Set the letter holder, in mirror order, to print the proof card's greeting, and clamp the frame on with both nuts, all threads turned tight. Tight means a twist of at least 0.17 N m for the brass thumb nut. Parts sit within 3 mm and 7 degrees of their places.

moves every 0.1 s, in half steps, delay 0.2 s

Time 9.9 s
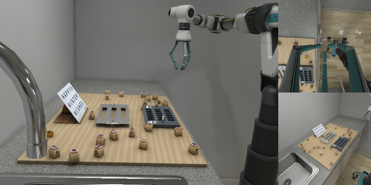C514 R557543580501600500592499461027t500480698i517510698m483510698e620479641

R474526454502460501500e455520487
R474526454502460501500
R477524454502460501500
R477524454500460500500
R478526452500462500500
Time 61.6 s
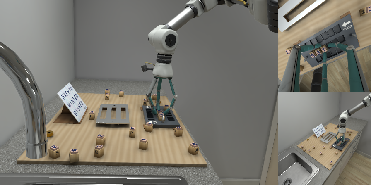C514 R523575486499600500583501556031t500478700i519511699m480512700e586448523

R502462497i502501500e518498503
R502454497
R500448497i501500500
R500448497
R500452497
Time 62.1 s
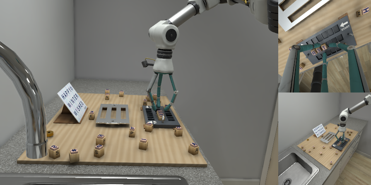C514 R523568486499600500583501556037t500475700i521512700m478513700e590446523

R502462497
R502470497
R501482498
R501490498
hold
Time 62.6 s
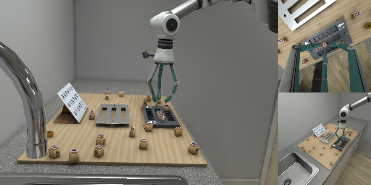C514 R523561486499600500583501556037t500475700i522512700m478513700e593443523

hold
hold
B497496498
B493488494
B488478490
B483469486
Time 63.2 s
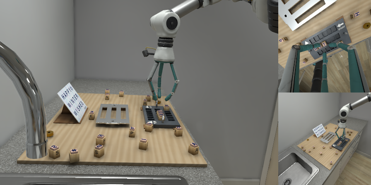C514 R523559487499600500583501556037t500475700i522512700m478513700e594443525

B478462482
B474455479
B470450477
B467447474
B465444472
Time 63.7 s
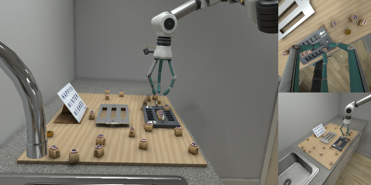C514 R524560517499600500586501550037t500475700i522512700m478513700e597444552

B465442472
B465442472
B466443472
R502496494500500500500 B467445474
B469449476
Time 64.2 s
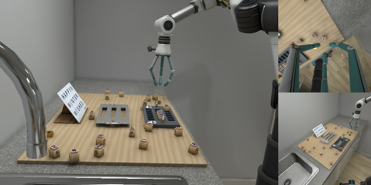C514 R531560564499600500591501541037t500475700i522512700m478513700e608443592

B472454478
B477461481
B481468484
B486476488
B491484493
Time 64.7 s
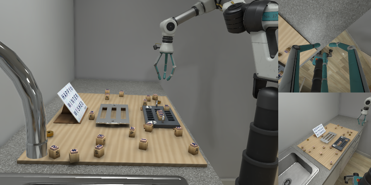C514 R539560599499600500594501534037t500475700i522512700m478513700e616443616

B496493497
hold
hold
hold
hold
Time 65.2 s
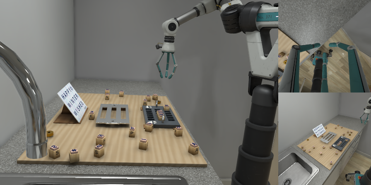C514 R542560609499600500595501532037t500475700i522512700m478513700e620443625

hold
hold
hold
hold
hold
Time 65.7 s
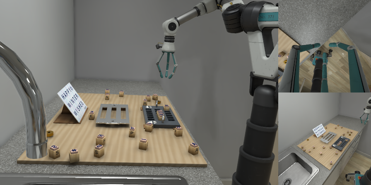C514 R542560609499600500595501532037t500475700i522512700m478513700e620443625

R493498493500498500500
R483500485500496500500
R467502471500490500500
R451504459500486500500
R428506443500480500500
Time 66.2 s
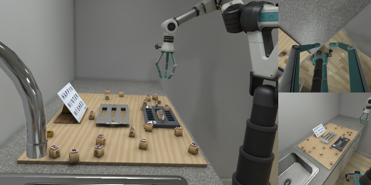C514 R541560608499600500594501533037t500475700i522512700m478513700e619444626

R410508430500476500500e396544514
R396510419501472498500e379556511
R389510415503470500500e375564506
R389512412502468501500e372570496
R387512411500468500500
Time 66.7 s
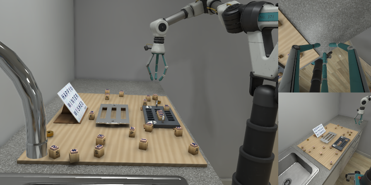C514 R524562596500600500588500548037t500475700i522512700m478513700e602450628

R389512412500468500500
R387512411500470500500
R389514412502470501500
R390514410502468501500
R389512412500468503500
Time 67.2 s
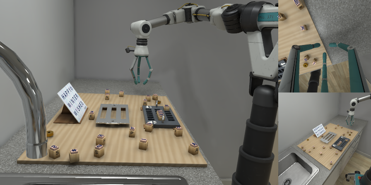C514 R498565576500600500574500568037t500475700i522512700m478513700e570468623

R390510413499468502500
R393508415499470502500
R398508419500472500500e404560421
R411506428502474501500
R426504439502478501500
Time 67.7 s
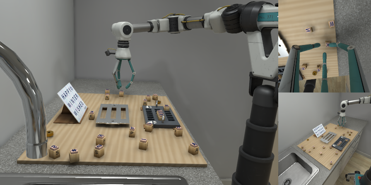C514 R477568560500600500558500581037t500475700i522512700m478513700e551482613

R448502455500484503500
R468502472500490503500
R483498485
hold
hold
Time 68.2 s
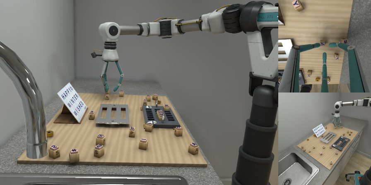C514 R463569550500600500547500588037t500475700i522512700m478513700e537490599

hold
R504498498
hold
hold
hold
R506496502
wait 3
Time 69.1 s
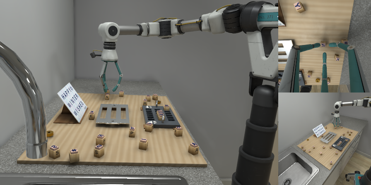C514 R463570549500600500547500588037t500475700i522512700m478513700e538490599

hold
R502500497500498500500
R499502494
R499508492500496500500
R498512489
R500518490
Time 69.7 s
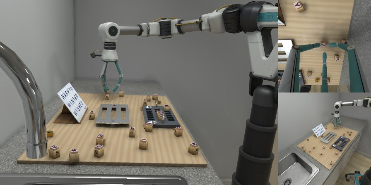C514 R463570549500600500546500589037t500475700i522512700m478513700e537490599

R500522493500498500500
R501524498
R501522498t500503500i497499500m503498500
R501516498t500505500i495498500m507496500
R504510498t500505500i496497500m504497500
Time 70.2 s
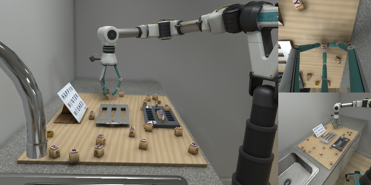C514 R462575548500600500545500589037t500475700i522512700m478513700e536492597

R504504498t500505500i496497500m505497500
Rt500501500i500499500m504498500
Rt500504498i494497498m505497498
Rt500508497i489493496m509495496
Rt500511496i486491494m511494495
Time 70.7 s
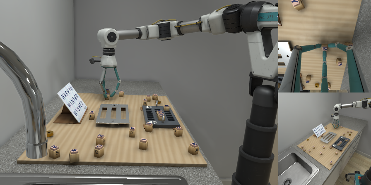C514 R462577548500600500545500590024t500481700i518510700m487508700e536492597

Rt500510497i487490495
Rt500506499i492493497m504498499
hold
hold
Ri493492497m505498498
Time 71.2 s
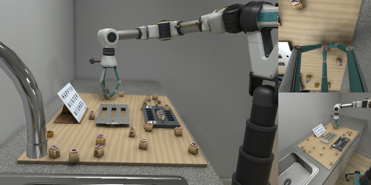C514 R462577548500600500545500590020t500482699i515511699m489506698e536492597

R503496500
R503490500
R503482500
R504470498
R509462494500496500500
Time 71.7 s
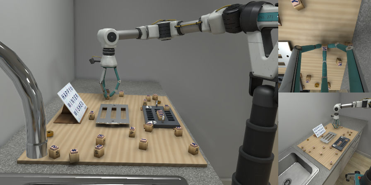C514 R462576548500600500545500590020t500482699i516510699m489506698e536492597

R518454486500490500500
R532452473500480500500
R552456456500466500500
R568464441501452498500
R587478425501438498500
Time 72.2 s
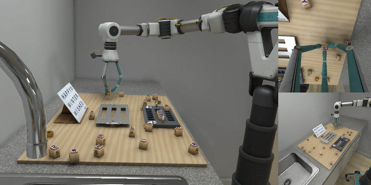C514 R466568544500600500536500593020t500482699i516510699m489506698e537490599

R599488411501430498500
R606494404500426500500
R610496402498424499500
R612496403498422499500t500507498i493491497m504499499
R612498403500422497500
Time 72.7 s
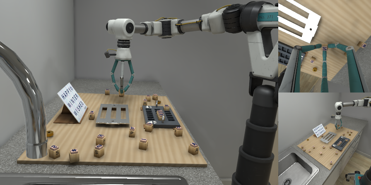C514 R485565527500600501488499599020t500482699i516510699m489506698e537490599

R610498402500422497500
R610498402498422499500e474516461
R608496405500424500500e470514456
R605498410500426500500
R592500421500436500500
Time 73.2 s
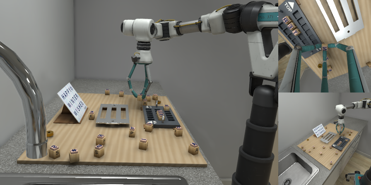C514 R508565507500600500437500577020t500482699i516509699m489507698e532493592

R575504434498446499500
R555506451500462497500
R539506467500474497500
R523504482
hold
